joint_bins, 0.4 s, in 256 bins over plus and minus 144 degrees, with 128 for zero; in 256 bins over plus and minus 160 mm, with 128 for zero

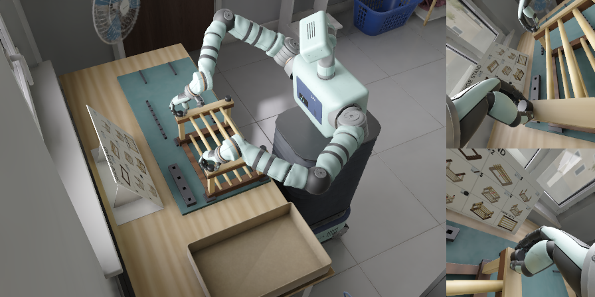R joints 125 61 -114 100 99 -80 122, 600 -214 200, 0 1 -100, 86 -52 0, 19, tips 10 24 104, 18 55 105, 3 58 106. L joints 91 55 -63 90 108 -71 24, 601 94 200, 0 1 -100, -65 76 0, 20, tips 15 -24 104, 17 -57 105, 3 -55 105. Torso joints 188. Base. Camera 1005 1002 1489, -29 -58 -76, -90 43 1

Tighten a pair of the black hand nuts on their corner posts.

132 122 123 123 138 122 141 14 129 128 128 128 128 128 128 128 128 126 126 132 122 139 123 109 15 127 123 125 128 132 126 128 130 127 127 128 128 128
